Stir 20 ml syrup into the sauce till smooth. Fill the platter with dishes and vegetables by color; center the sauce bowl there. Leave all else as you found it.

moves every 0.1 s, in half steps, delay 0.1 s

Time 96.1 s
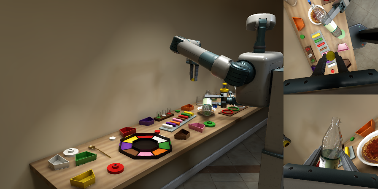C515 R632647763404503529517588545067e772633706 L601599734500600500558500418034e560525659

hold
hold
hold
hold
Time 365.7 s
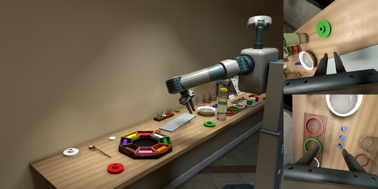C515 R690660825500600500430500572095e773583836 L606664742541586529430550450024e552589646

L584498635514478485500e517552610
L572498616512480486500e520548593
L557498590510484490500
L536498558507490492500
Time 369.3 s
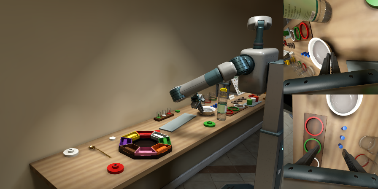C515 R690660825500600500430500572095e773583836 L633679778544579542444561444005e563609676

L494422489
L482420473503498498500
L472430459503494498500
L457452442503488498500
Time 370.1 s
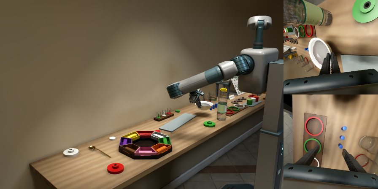C515 R690660825500600500430501572095e773583836 L622663765539579547450561439005e555599656

L432498406502482499500e496472378
L430498407502482499500e500468377
L430500407502480499500e506466378
L430498407502480499500e511462382
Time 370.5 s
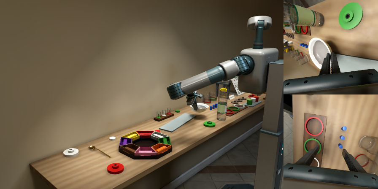C515 R690660825500600500430500572095e773583836 L610664749534579551457561433005e555594635

L430498407502480499500e516458385
L432498406502482499500e522456386
L432498406502480499500e525450394
L432498406502480499500
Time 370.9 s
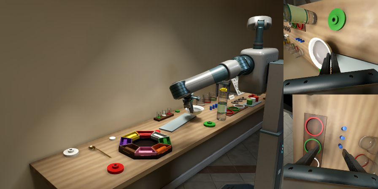C515 R690660824500600500430500572095e773583836 L598664734528579554465561429005e558587616

L432498406502480499500
L430498407502480499500
L430498407503480500500
L430500407503480500500
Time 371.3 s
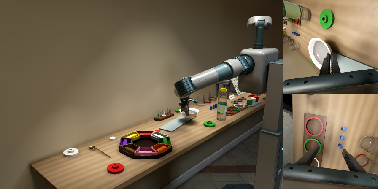C515 R690660824500600500430500572095e773583836 L586664718522579557474561425005e564577600

L430498407503480500500
L430498407502480499500
L432498406502480499500
L430498407501480502500
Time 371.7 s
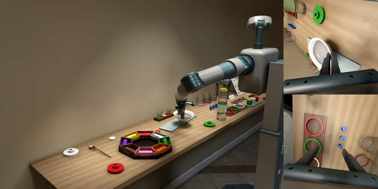C515 R690660824500600500430500572095e773583836 L574665703515579560483561423005e570568587

L432498406501480502500
L432498406501480502500
L432498406503480500500
L430498407503480500500
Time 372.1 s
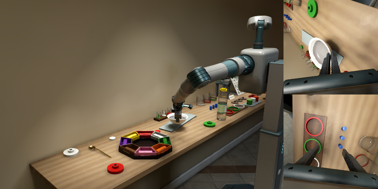C515 R690660824500600500430500572095e773583836 L562665687508579561491561421005e577560579

L430498407501480502500
L430496407501480502500e532478469
L432498406500480500500
L430496407503480500500
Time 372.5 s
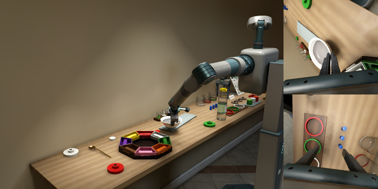C515 R690660824500600500430500572095e773583836 L550666671501579561500561421005e582556574

L432496409503480500500
L430496407503480500500
L433496408501480502500
L432496406501480502500
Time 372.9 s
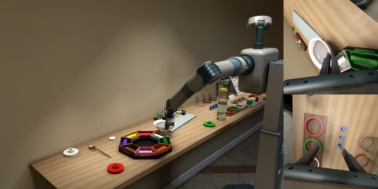C515 R690659824500600500430500572095e773583836 L538666655494579561509561422005e587554570

L433496408501480502500
L432496406501480502500
L432496406501480502500
L432496406501480502500e512518489
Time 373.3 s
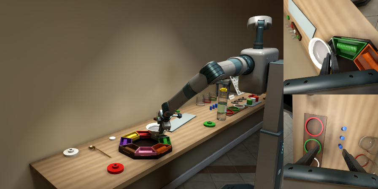C515 R689659824500600500430500572095e773583836 L526667640487579560518561423005e589555568

L434496409503482500500e508524491
L440494420501484502500e507526492
L451494432501486502500e502522496
Re497504500 L462494446501488502500e500518500
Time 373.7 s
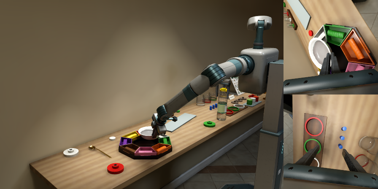C515 R689660824500600500430500572095e773583836 L516667626482579558525561425005e590558567

L472496459501490502500e497512502
L485494476e497508502
L494494489e498506501
hold
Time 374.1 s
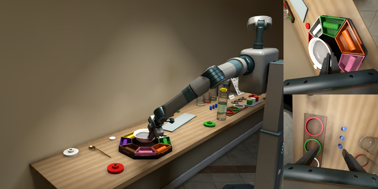C515 R689659824500600500430500572095e773583836 L510667618478580556530560426005e590560568

L503492500504500502500
hold
hold
hold
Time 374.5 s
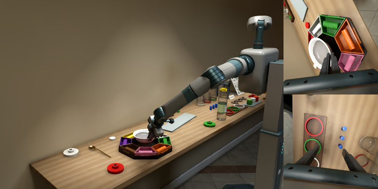C515 R689660824500600500430500572095e773583836 L509667618478579557530561427005e590560568

L504504505
L506516508
L506530511
L505538506
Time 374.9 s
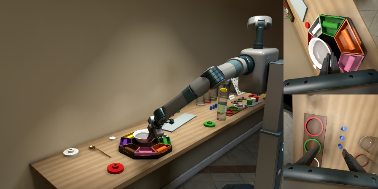C515 R690660824500600500430500572095e773583836 L510669619478579557530561427005e588561569

L504538502
L503532500
L503518500
hold
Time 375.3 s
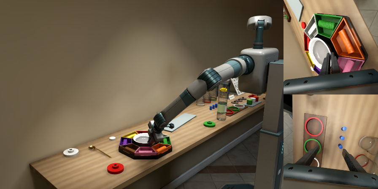C515 R689660824500600500430501572095e773583836 L510676619478579557530561427005e586564571

hold
hold
hold
hold
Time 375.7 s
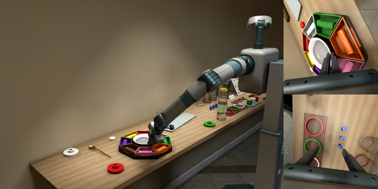C515 R690660824500600500430500572095e773583836 L510677619478579557530561427005e586565571

L504496499500500500510
L504496499500500500507
hold
hold
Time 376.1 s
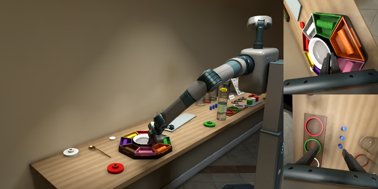C515 R690660824500600500430500572095e773583836 L510677619477579557530561427005e586565571

hold
hold
L503496500
hold
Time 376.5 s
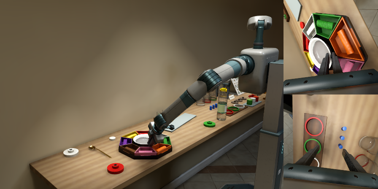C515 R690659824500600500430500572095e773583836 L510677619478579557530561427012e586565571

L503494500
L505486496
L509472486
L514456472
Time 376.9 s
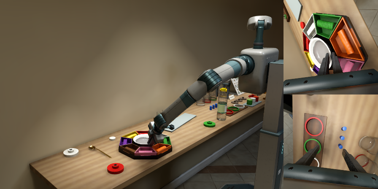C515 R689660824500600500430501572095e773583836 L510676619478579557530561427012e587565570

L518434461
L520412457
L518392461500500500540
L515376466500500500540
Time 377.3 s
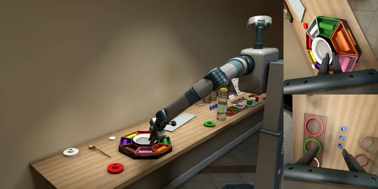C515 R690659824500600500430500572095e773583836 L512667614478579557530561427012e594562565

L511370474500500500540
L510372480500500500519
L509390486
L507414490
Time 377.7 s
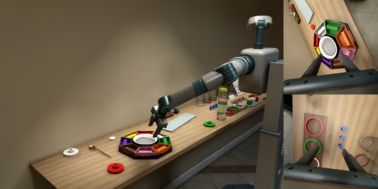C515 R690660824500600500430500572095e773583836 L514644608477579556530561426070e605551558

L505444494
L503470498
hold
hold
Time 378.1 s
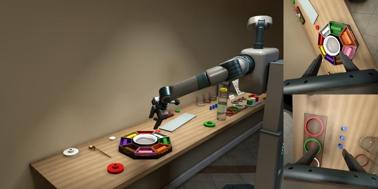C515 R690660824500600500430500572095e773583836 L515636607478579557530561427070e607549557

hold
hold
hold
L504496502
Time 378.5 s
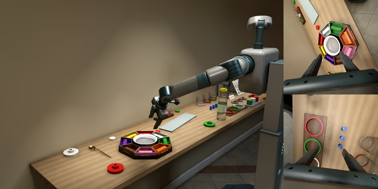C515 R690660824500600500430500572095e773583836 L514635607478579557530561427070e607549557

hold
hold
hold
hold
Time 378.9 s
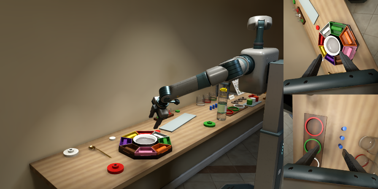C515 R690660824500600500430500572095e773583836 L515635608478579557530561427070e607549557

hold
hold
hold
hold
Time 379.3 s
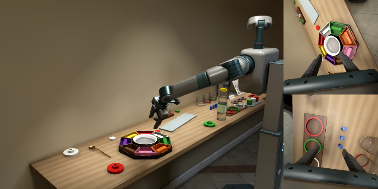C515 R690660824500600500430500572095e773583836 L515635608478579557530561427070e607549557

hold
hold
hold
hold
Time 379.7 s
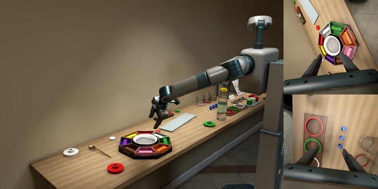C515 R690660824500600500430500572095e773583836 L515635608478579557530561427070e607549557

hold
hold
hold
hold
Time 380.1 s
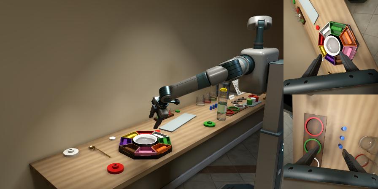C515 R690660824500600500430500572095e773583836 L515635608478579557530561427070e607549557

done
